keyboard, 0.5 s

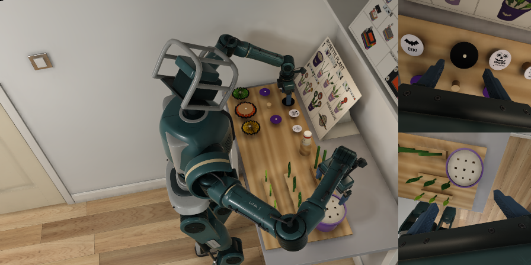R 323 1308 807, -6 99 9, 50 11 -86, 110. L 271 1535 1489, 2 100 -2, 12 -3 -99, 77. Base. Camera 1609, -8 76 64, 99 10 0

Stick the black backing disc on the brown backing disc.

L> d10 f3 w1 i1 q1 j1
